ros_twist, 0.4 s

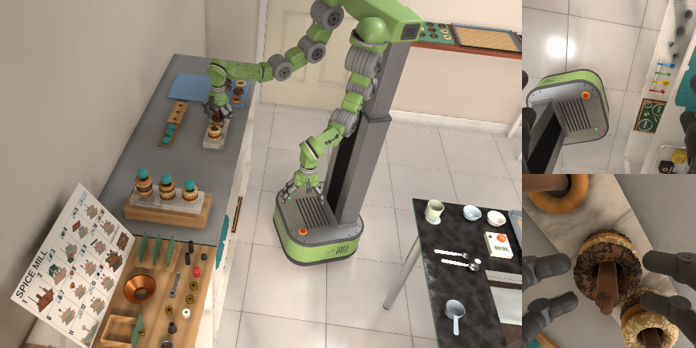R 585 -79 77, 0 0 -100, -64 77 0, 52, tips 18 -35 133, 18 33 133, -18 33 133, -18 -34 134. L 351 458 62, 0 0 -100, 97 -23 0, 126, tips 18 74 147, 18 -74 147, -18 -74 147, -18 74 147. Base. Camera 878 1526 1311, -22 -68 -70, -97 25 7

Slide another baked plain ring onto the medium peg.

right_twist: {linear: {x: -0.024, y: -0.078, z: 0.135}, angular: {x: 0.00, y: -0.01, z: -0.10}}
right_gripper: {position: 0.062}
right_thumb: {thumb_x: 0.000, thumb_y: -0.002, thumb_z: 0.006}
right_index: {index_x: 0.000, index_y: -0.001, index_z: 0.002}
right_middle: {middle_x: 0.000, middle_y: 0.002, middle_z: 0.003}
right_ring: {ring_x: 0.000, ring_y: 0.000, ring_z: 0.000}
left_twist: {linear: {x: 0.000, y: 0.000, z: 0.000}, angular: {x: 0.00, y: 0.00, z: 0.00}}
left_gripper: {position: 0.126}
left_thumb: {thumb_x: 0.000, thumb_y: 0.000, thumb_z: 0.000}
left_index: {index_x: 0.000, index_y: 0.000, index_z: 0.000}
left_middle: {middle_x: 0.000, middle_y: 0.000, middle_z: 0.000}
left_ring: {ring_x: 0.000, ring_y: 0.000, ring_z: 0.000}
cmd_vel: {linear: {x: 0.000, y: 0.000}, angular: {z: 0.000}}
